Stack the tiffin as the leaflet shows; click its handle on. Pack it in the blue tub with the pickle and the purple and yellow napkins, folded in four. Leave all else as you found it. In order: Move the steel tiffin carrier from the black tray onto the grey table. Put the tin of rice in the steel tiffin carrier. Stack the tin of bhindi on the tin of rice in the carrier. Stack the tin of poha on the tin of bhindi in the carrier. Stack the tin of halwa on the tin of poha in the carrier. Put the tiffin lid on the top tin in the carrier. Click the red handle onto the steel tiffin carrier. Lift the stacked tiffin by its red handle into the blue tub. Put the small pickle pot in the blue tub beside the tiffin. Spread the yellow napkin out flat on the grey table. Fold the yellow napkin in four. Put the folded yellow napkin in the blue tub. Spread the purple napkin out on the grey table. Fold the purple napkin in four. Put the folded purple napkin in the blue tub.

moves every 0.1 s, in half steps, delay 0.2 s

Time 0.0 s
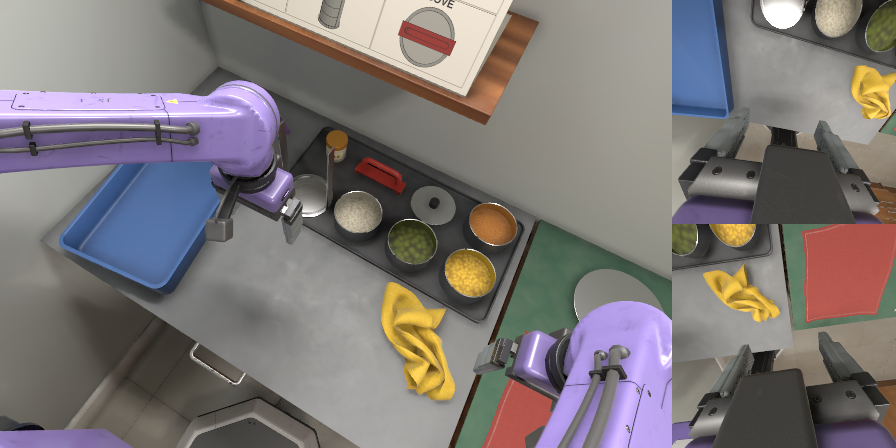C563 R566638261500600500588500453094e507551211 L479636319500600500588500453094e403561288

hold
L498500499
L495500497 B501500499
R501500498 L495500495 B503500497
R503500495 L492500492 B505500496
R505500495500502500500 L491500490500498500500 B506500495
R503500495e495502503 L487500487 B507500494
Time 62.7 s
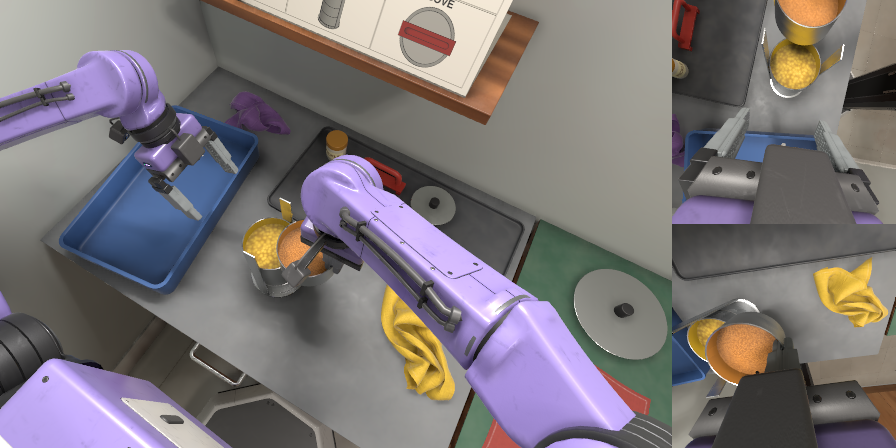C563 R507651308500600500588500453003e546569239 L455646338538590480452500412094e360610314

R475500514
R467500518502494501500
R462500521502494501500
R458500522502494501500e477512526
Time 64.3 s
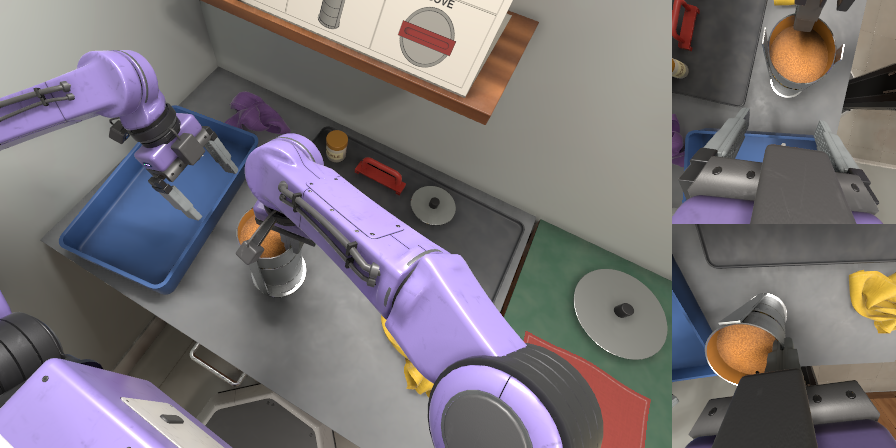C563 R490654317500600500592500461003e534574250 L455646338538590480452500412094e360610314

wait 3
R500500500
R500502500
R500504500
R500504500
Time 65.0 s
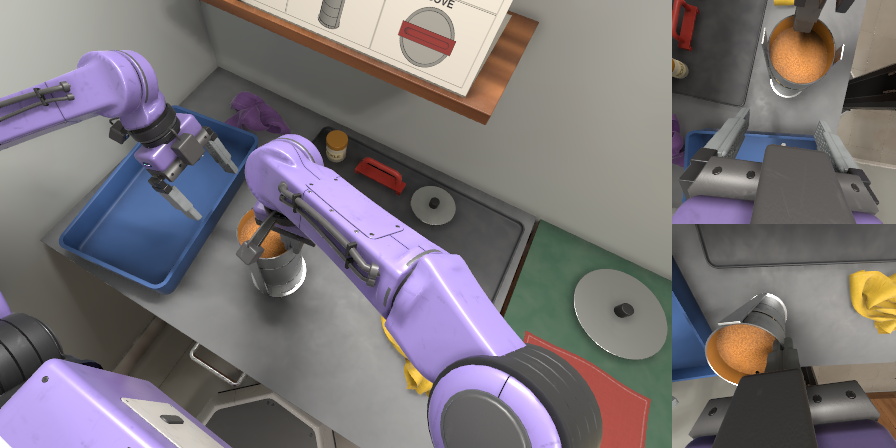C563 R490654317500600500592500461003e534574250 L455646338538590480452500412094e360610314

R500506498
hold
R500506498
R500504500
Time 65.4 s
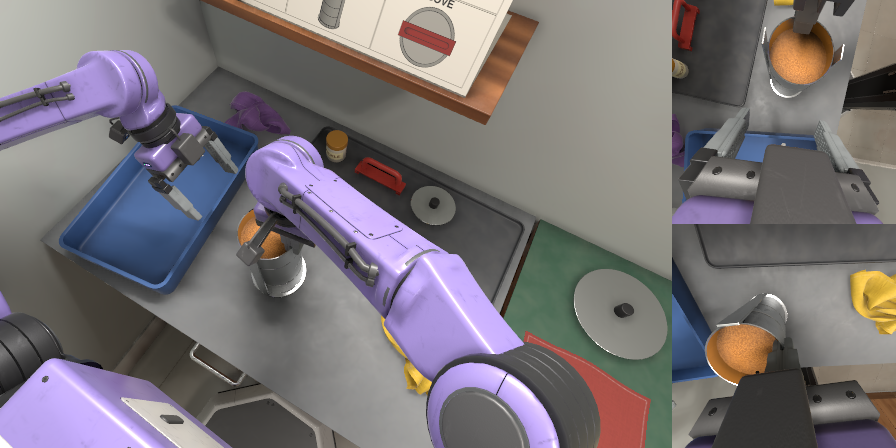C563 R490655317500600500592500461003e534575250 L455646338538590480452500412094e360610314

R500504500
R500504500
R500504500
R502506500
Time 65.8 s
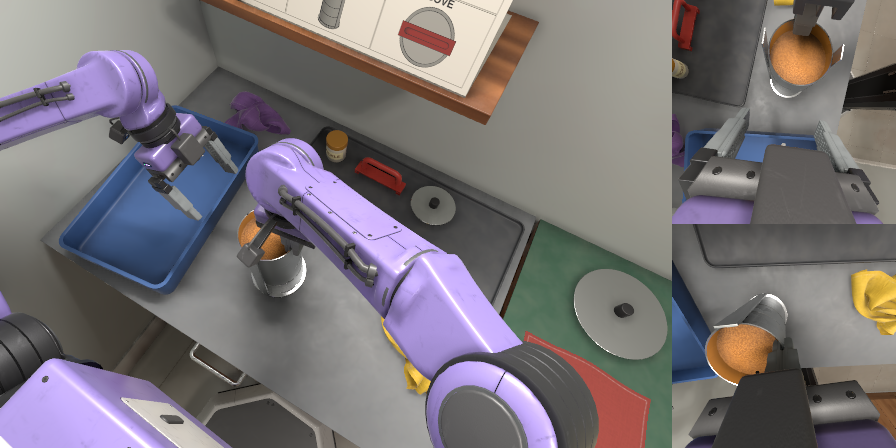C563 R490656317500600500592500461003e534575251 L455646338538590480452500412094e360610314

R500508500
R500498500
hold
hold
hold
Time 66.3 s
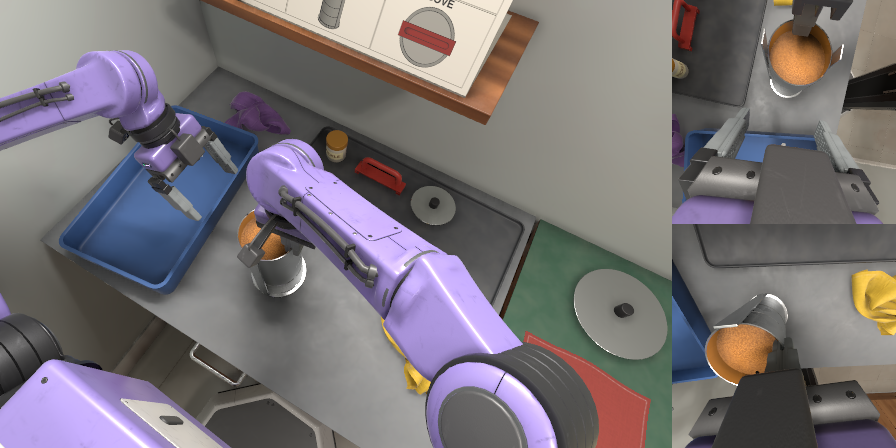C563 R490656317500600500592500461003e534575251 L455646338538590480452500412094e360610314

hold
hold
R500500500500500500515
hold
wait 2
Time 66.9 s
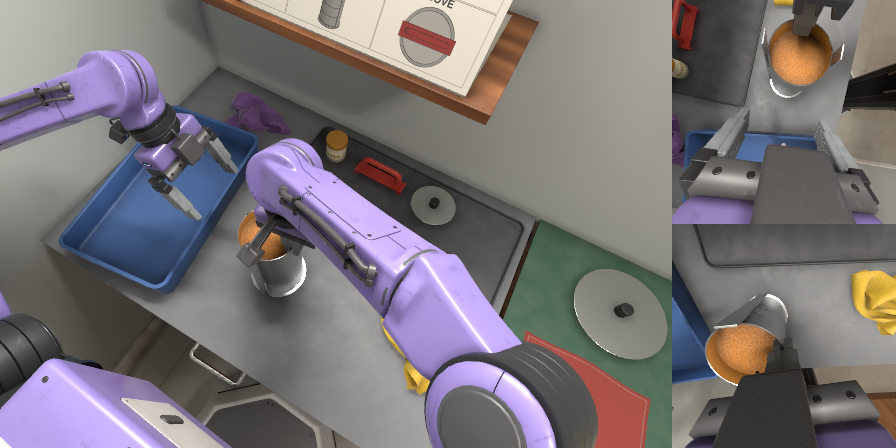C563 R490656317500600500592500461015e534575251 L455646338538590480452500412094e360610314

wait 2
R501496498
R501488498
R501478498
R502466500
R508460498502500500500
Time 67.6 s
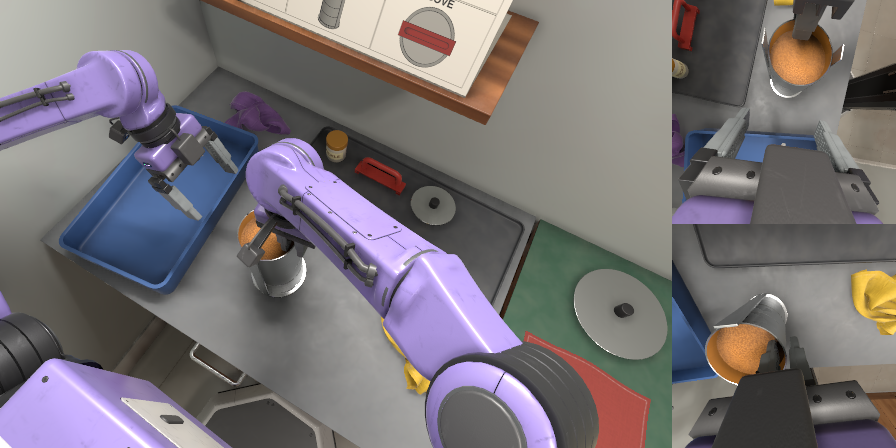C563 R490656317500600500592500461018e534575250 L455646338538590480452500412094e360610314

R516456498
R536462496506500499500
R554472493507500496527e536484469
R575488494511500495500
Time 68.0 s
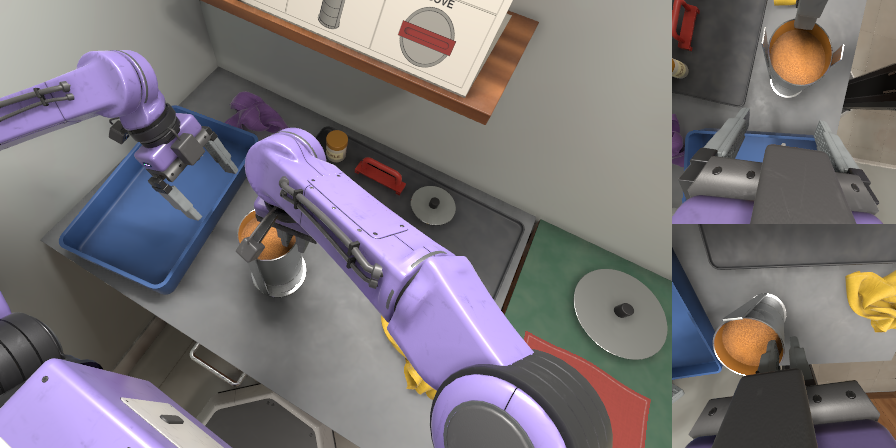C563 R491650317500600501592500461018e534572248 L455646338538590480452500412094e360610314

R588500499513500495500
R593514511515498494500
R593526521517498492500
R589536530519496491500e542516488
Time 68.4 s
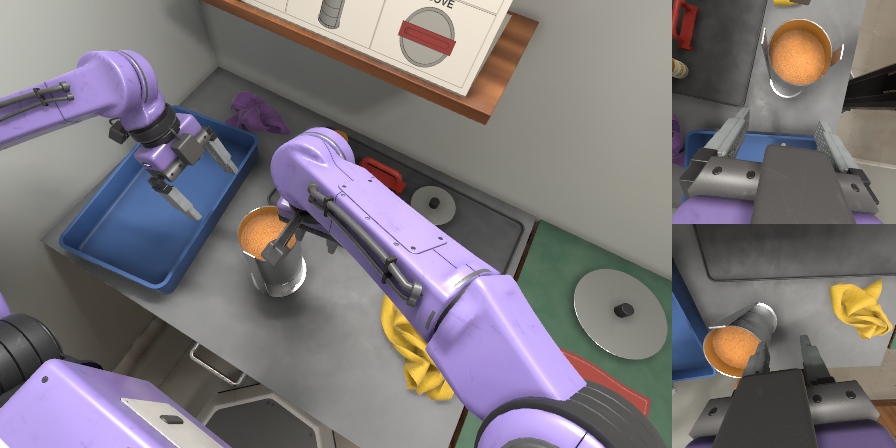C563 R502647316502600507592500461045e541570243 L455646338538590480452500412094e360610314

R587542537519496491500e542522494
R586544541519496493500e541528498
R586544541519496493500e537528499
R586546543519494493500e535530500
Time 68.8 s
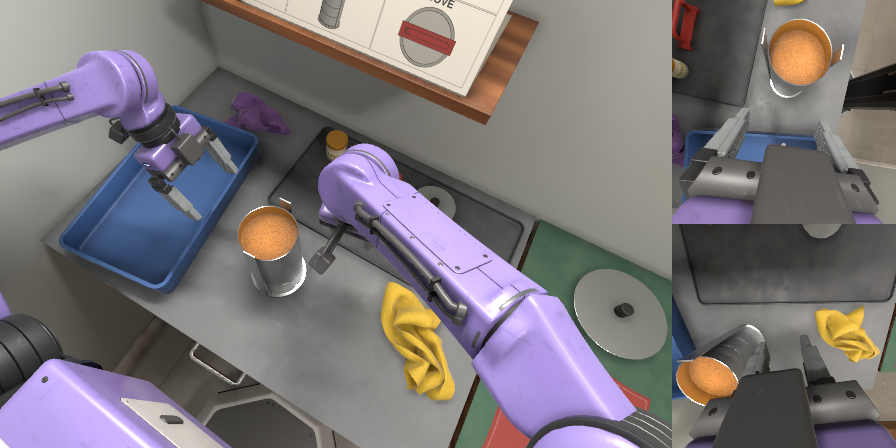C563 R517652321506598516593500463045e548572240 L455646338538590480452500412094e360610314

R586546543519494491500e533530500
R586544543520494491500e531532501
R586544543520496491500e531534501
R583544546519496493500
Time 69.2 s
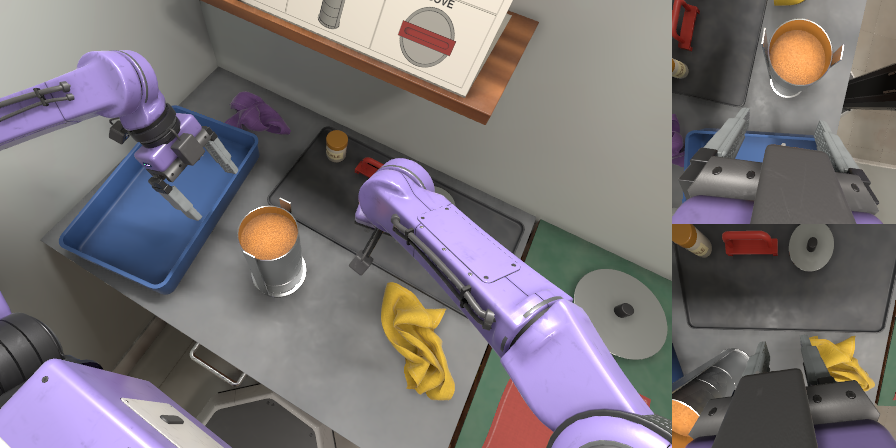C563 R531659328509596527594501466045e554577240 L455646338538590480452500412094e360610314

R580546549517496494500
R573548555515496494500
R566548562513496495500
R559550568512496497500
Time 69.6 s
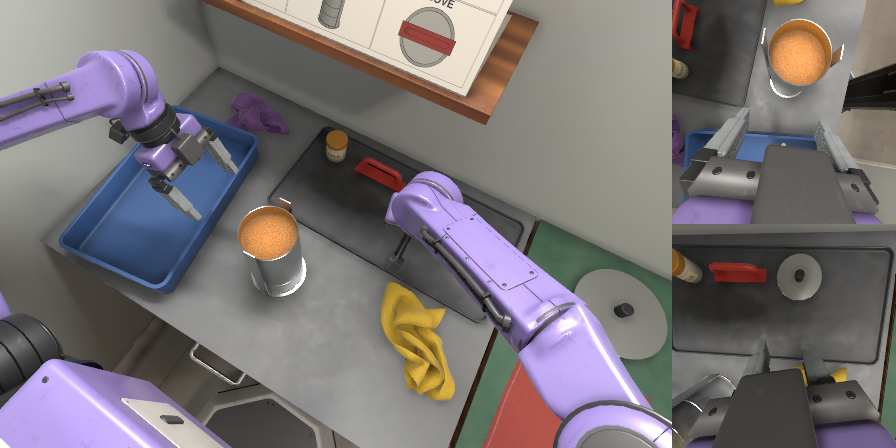C563 R545667335512592537595500468045e559583241 L455646338538590480452500412094e360610314

R556550573512498497500e501572539
R553550574510498498500e497580540
R551550574510498498500
R547550569508498498500
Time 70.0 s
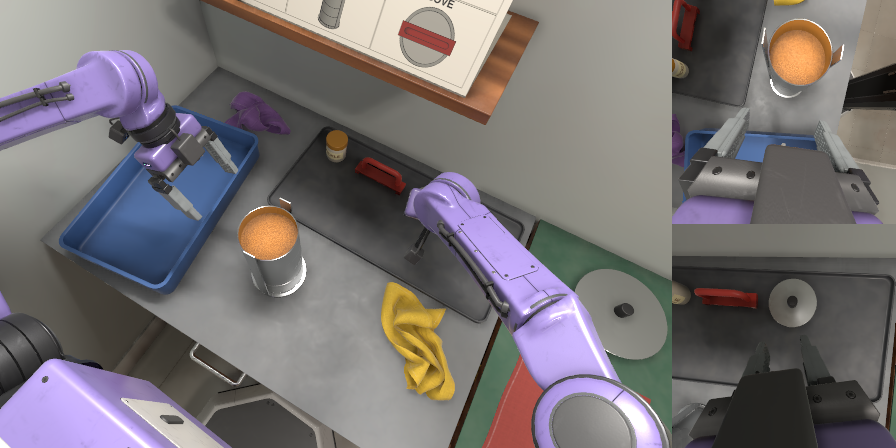C563 R555675346513590543596500470045e560593246 L455646338538590480452500412094e360610314

R540550563508498498500
R530550548
R521548538505498497500
R511544528
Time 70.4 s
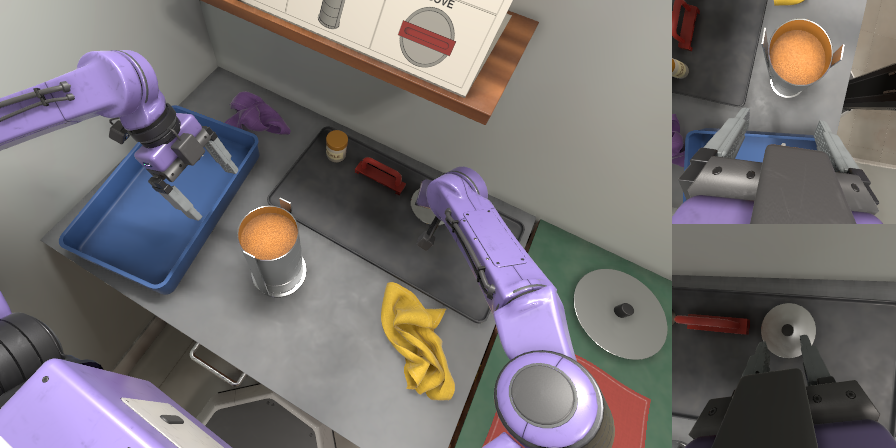C563 R563684357513588546596501472045e558607253 L455646338538590480452500412094e360610314

R507538519
R503528512
R502520508
hold
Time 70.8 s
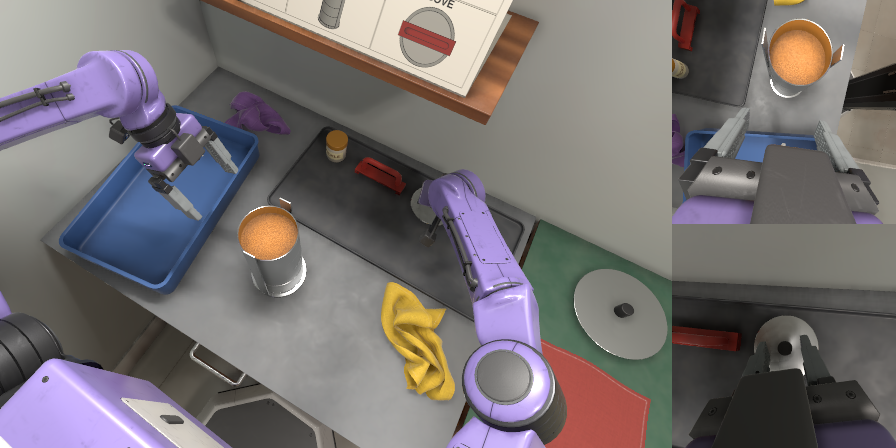C563 R566691363514587548596500473045e554616257 L455646338538590480452500412094e360610314

hold
hold
hold
R498500500500500500460
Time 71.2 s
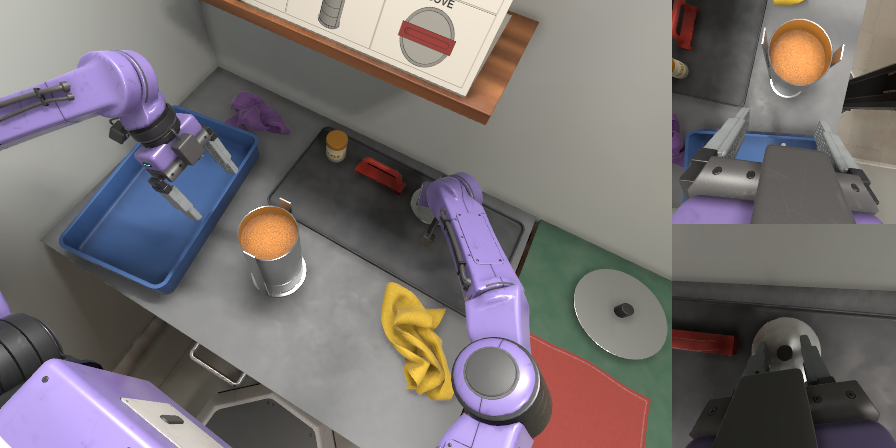C563 R566694364514586548596500473045e552619258 L455646338538590480452500412094e360610314

R498500500500500500460
R500500500500500500460
hold
hold
hold
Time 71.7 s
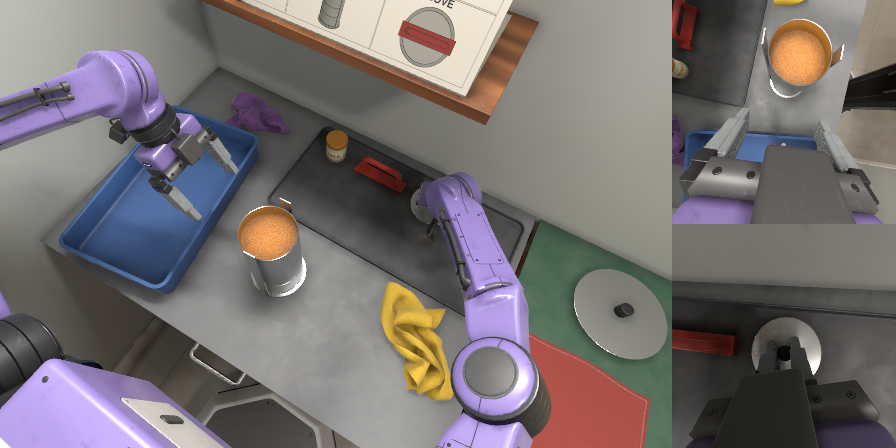C563 R566694364514586548596500473020e552619258 L455646338538590480452500412094e360610314

R500494500
R500488498
R500476498
R497466495
R491454490
R484448483500498502500e524452480
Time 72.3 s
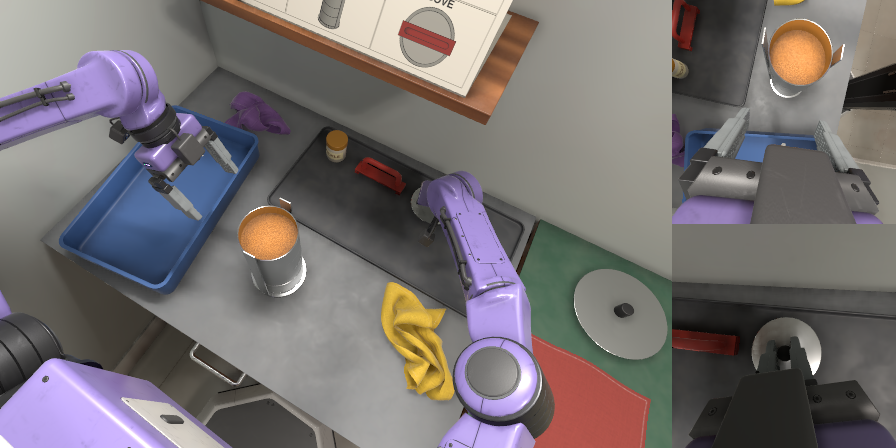C563 R566693364514586548596500473020e553617258 L455646338538590480452500412094e360610314

R471444474500496502500e528442473
R461444464499494502500e527436469
R451444456498492500500e524428463
R443444450498492500500e520426462
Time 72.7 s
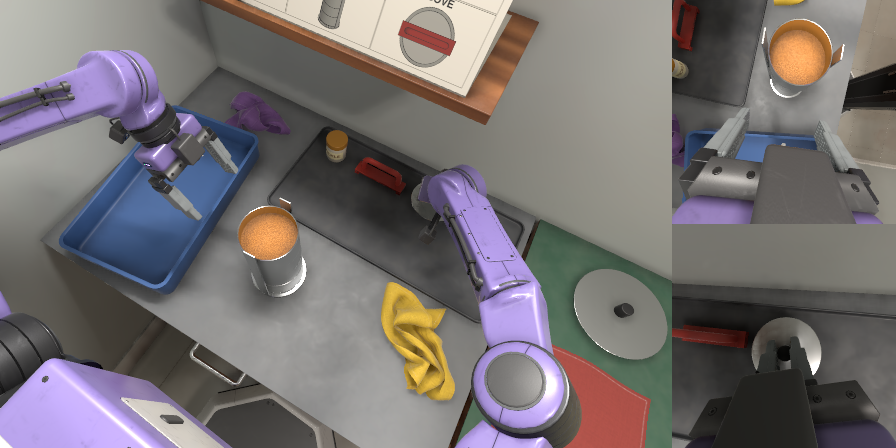C563 R564685361513586549596500473020e556610255 L455646338538590480452500412094e360610314

R440444446500492500500
R438444447500492500500
R440446446498490500500
R438446447498490500500
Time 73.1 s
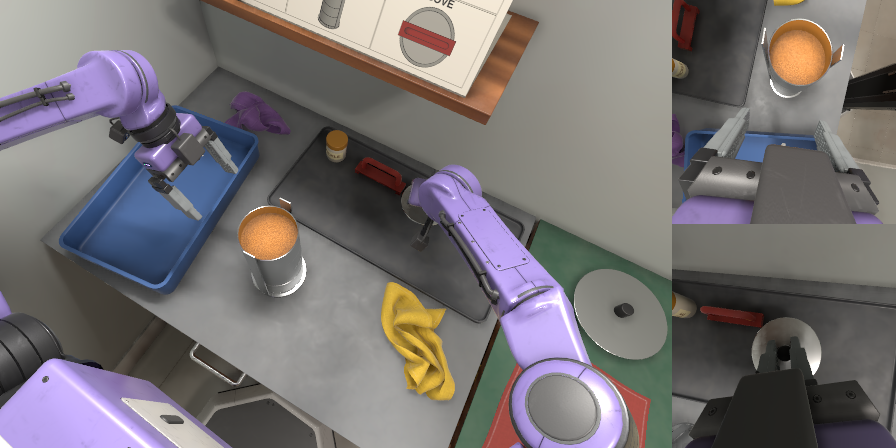C563 R555675354511586549597500477020e559598249 L455646338538590480452500412094e360610314

R438446447498490500500e503444460
R438446447498492500500e503448460
R438446447498492500500
R438446447500490500500
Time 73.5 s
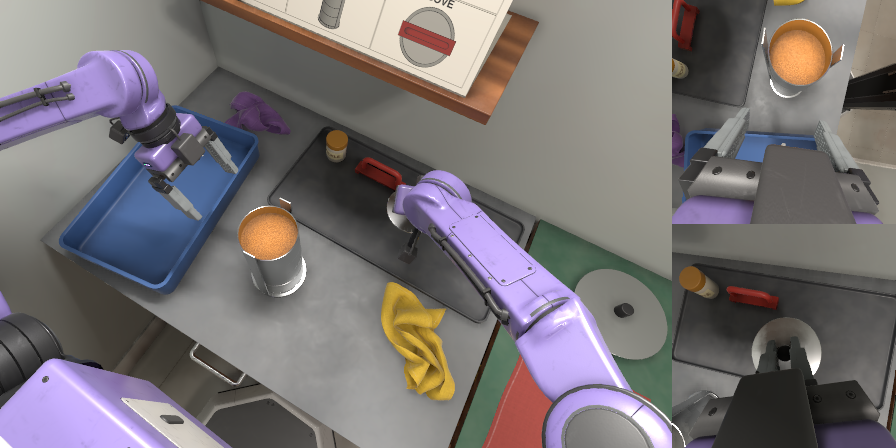C563 R546666345509586550598500483020e560586243 L455646338538590480452500412094e360610314

R437448449500490500500
R433450450500490502500
R426454456499490502500
R422458459498490500500e483468479
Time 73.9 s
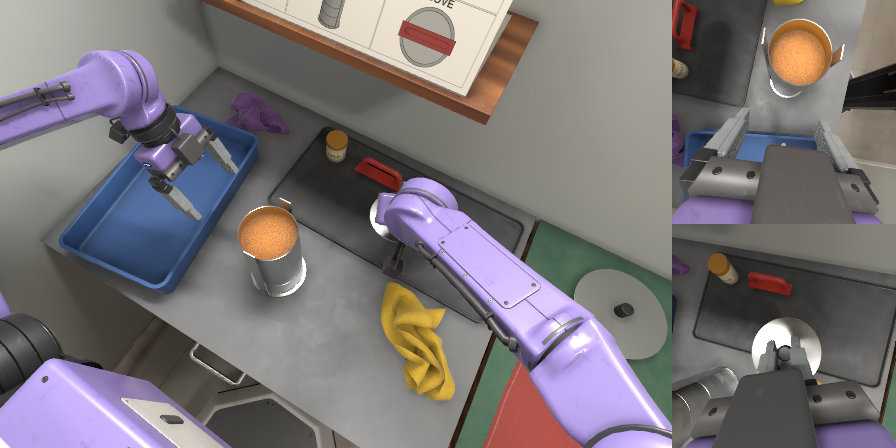C563 R536658336507586550599500488020e559578236 L455646338538590480452500412094e360610314

R419462462498490500500e480470484
R417464462500490500500e478472487
R415464465500490500500
R415464465500490500500
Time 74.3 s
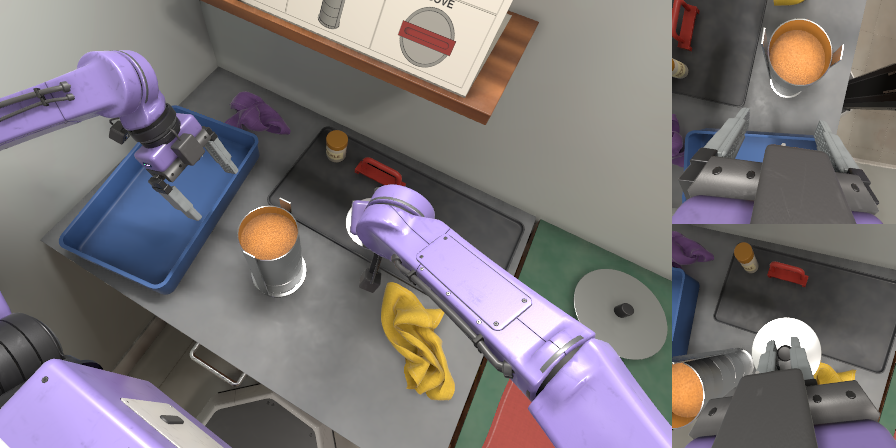C563 R523650329503586550600500493020e557572232 L455646338538590480452500412094e360610314

R417464464498490500500
R418466466500490500500
R420472474500492500500e471480501
R422478484500492500500e467486510
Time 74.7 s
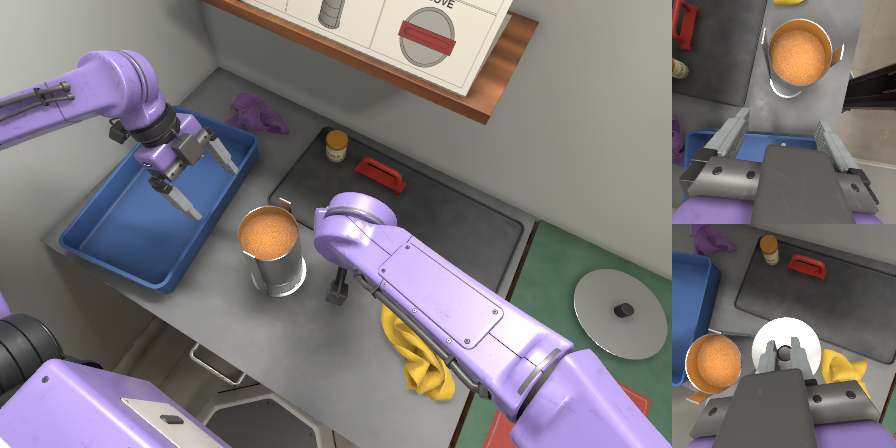C563 R509644323501586550600500499020e552566230 L455646338538590480452500412094e360610314

R425486497e466492520
R426494509500494502500
R428500515
R430502519500496500500
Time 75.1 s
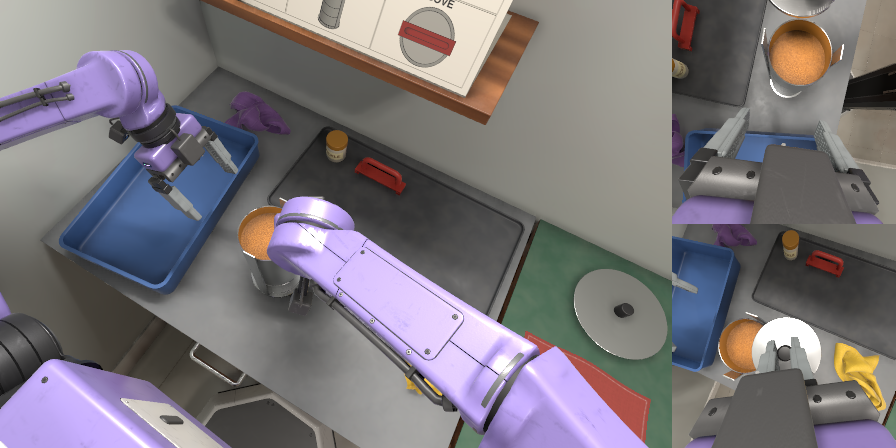C563 R496640320499586550600500503020e546563231 L455646338538590480452500412094e360610314

R437502519500496500500
R445502517500496500500
R456502513
R471502509
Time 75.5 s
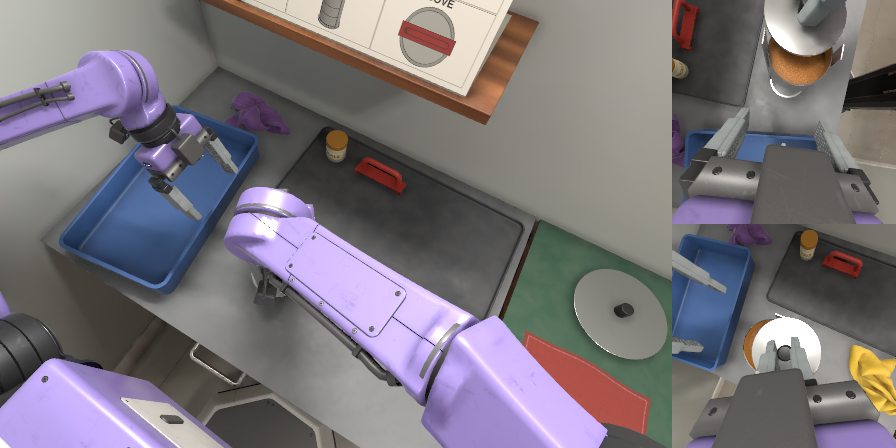C563 R485640323498587550600500505020e538563236 L455646338538590480452500412094e360610314

R484500504
hold
R498498500
hold
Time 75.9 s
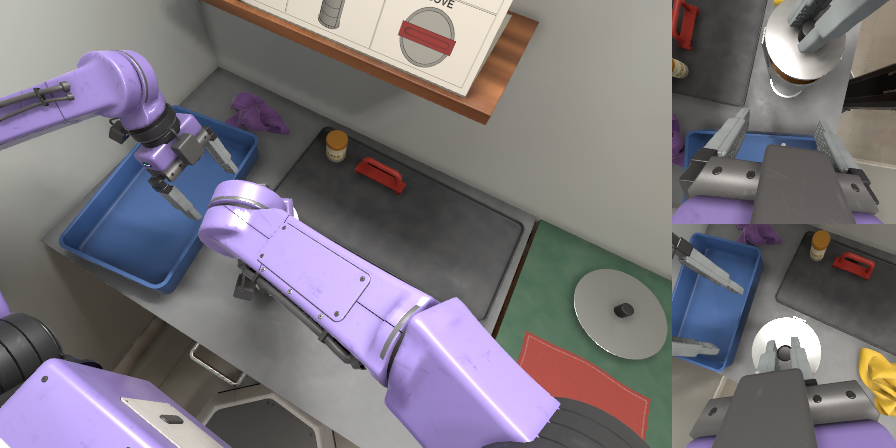C563 R479641325497587550600500506020e534563239 L455646338538590480452500412094e360610314

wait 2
R500502500
hold
R501506498
R501510498
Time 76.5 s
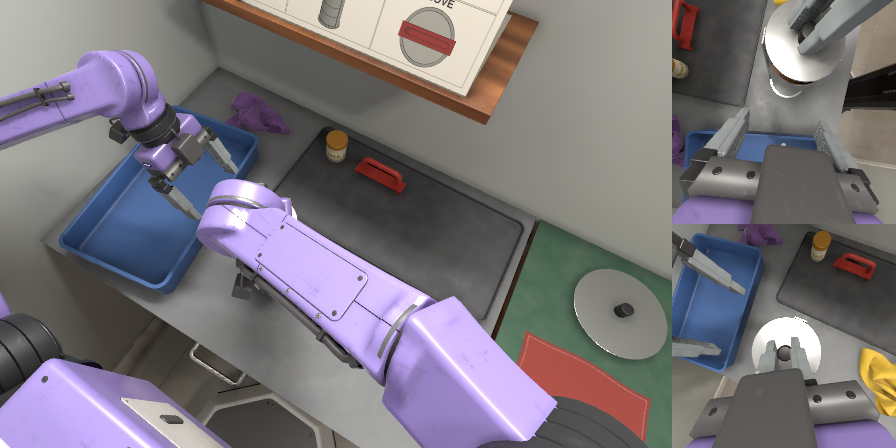C563 R478641325497587550600500506020e533563239 L455646338538590480452500412094e360610314

R501514498e505506505
R500516498
R500518498
R500518500
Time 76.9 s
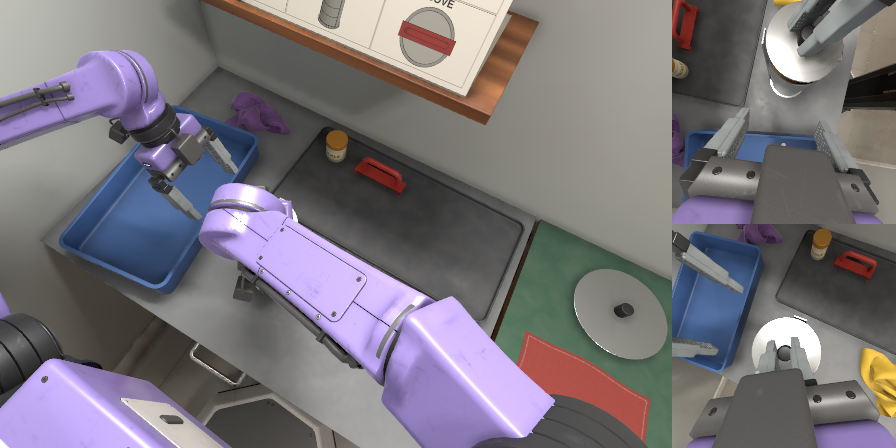C563 R478643324497587550600500506020e533564240 L455646338538590480452500412094e360610314

R500516500
R500514500
R500510498
R500508498
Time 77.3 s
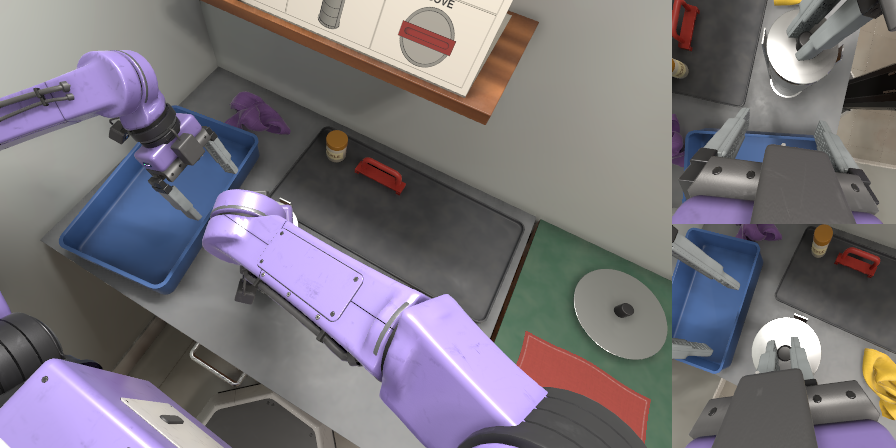C563 R478645325497587550600500506020e533565241 L455646338538590480452500412094e360610314

hold
hold
hold
hold
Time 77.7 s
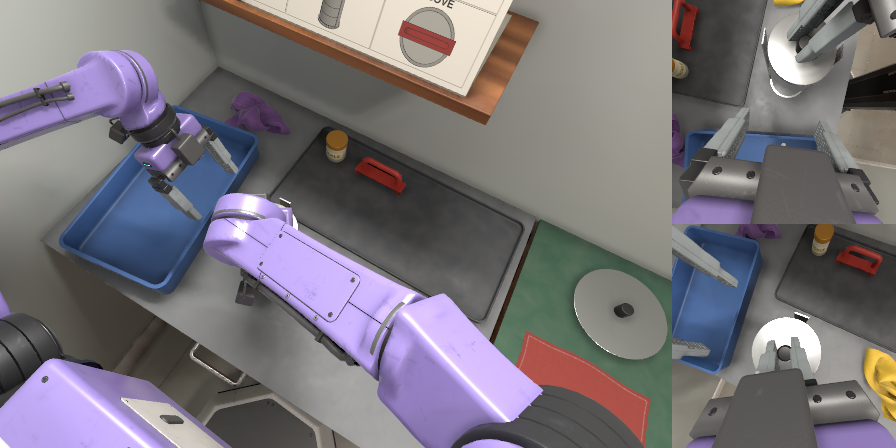C563 R478647324497587550600500506020e533565241 L455646338538590480452500412094e360610314

R500502500
hold
R500504500
R502504500
R502506500
R502506500
R500506500
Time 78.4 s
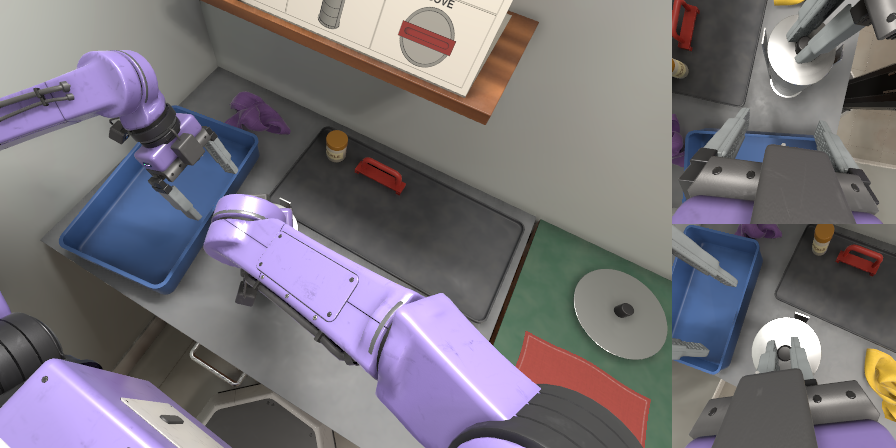C563 R478647324497587550600500506020e533565241 L455646338538590480452500412094e360610314

R500506500
R500506500
R500506500
R500506498
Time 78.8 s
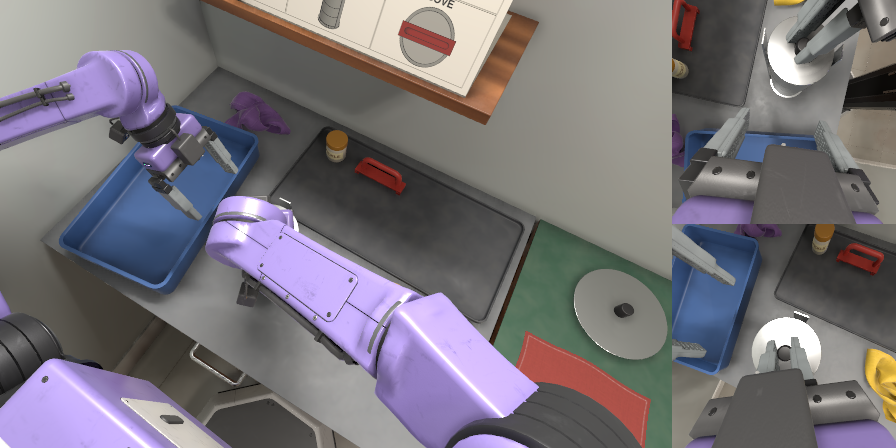C563 R478648324497586550600500506020e532565242 L455646338538590480452500412094e360610314

R500506498
R500508498
R500500500
hold
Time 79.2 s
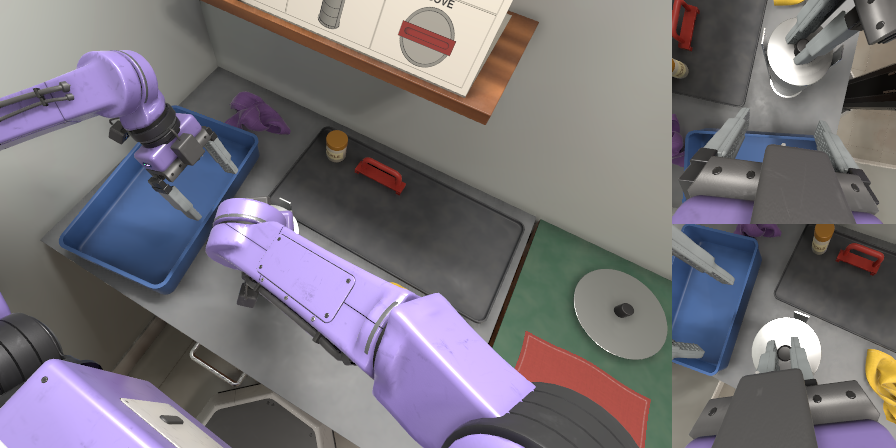C563 R479649324497586550600500506020e532565242 L455646338538590480452500412094e360610314

hold
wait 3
R500500500500500500520
hold
hold
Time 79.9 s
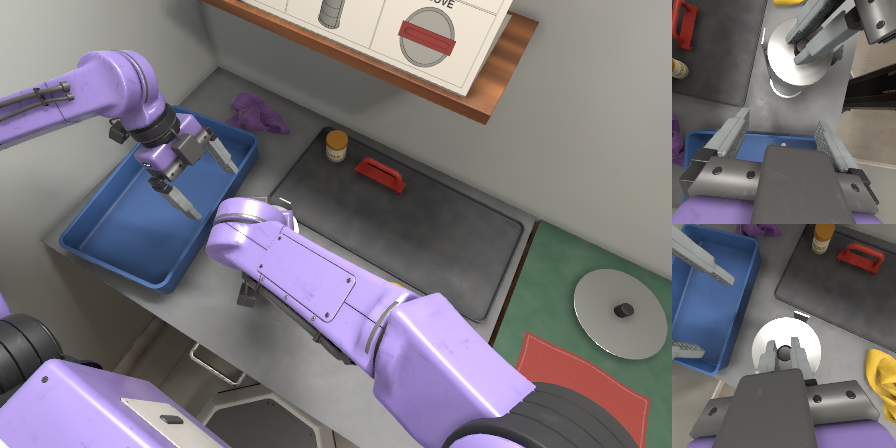C563 R479649325497586550600500506020e532565242 L455646338538590480452500412094e360610314

hold
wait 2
R500494498 L505504505502500501460
R501488498 L513508513504498501460
R501478496500498500500 L527516528511498504460
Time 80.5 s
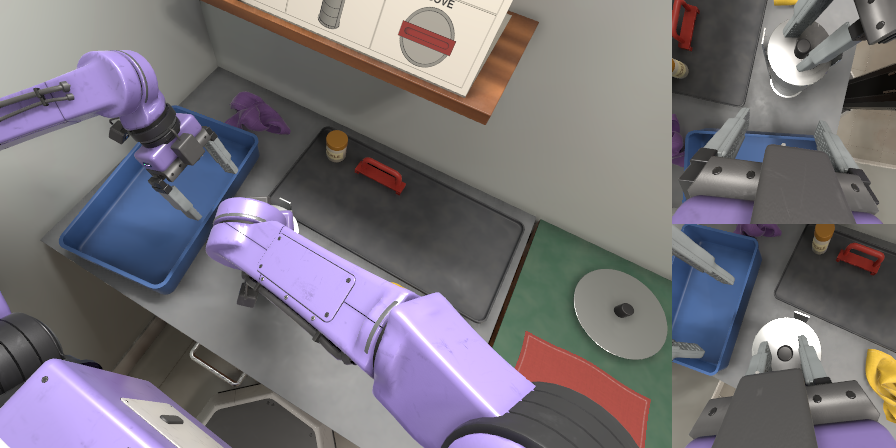C563 R478649325497586550600500506040e532565242 L455646338538590480452500412094e360610314

R504470493 L541524542515496505480
R511464487502492501500 L552534555522496505500
R520462481502486501540 L563538565524494507500
R528468473505476503540 L566542571527494508500
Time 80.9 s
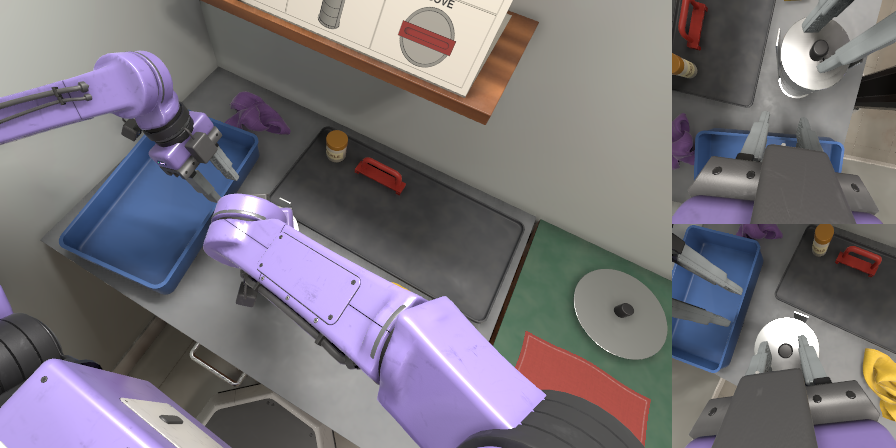C563 R479645324496586550600500507040e533564240 L460649343536592486453504412041e363607316

R535474467505470503539e585514461 L571542572529494508500
R542482461507464502500e598524456 L572542569528496506500
R546484458507462502500e604534453 L575542564528496506500
R545486456509460504500e603542449 L577542556526496506500
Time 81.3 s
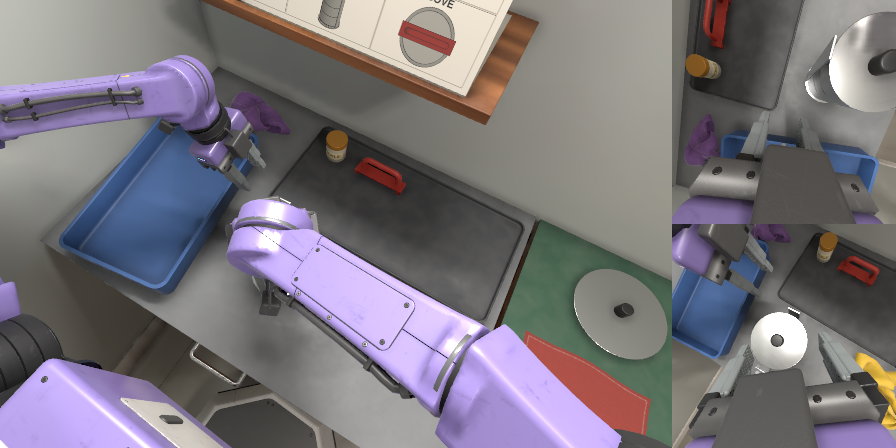C563 R482640320490585551598501518094e542564235 L469655353532595498455513411041e374598322

R547488456509460504500e600550445 L583542546526498504500
R547488454507460504500e596558444 L587542537524498505500
R547488456507460502500e587564444 L591542530521500503500
R542488459507464502500e574564447 L592544525519500504500
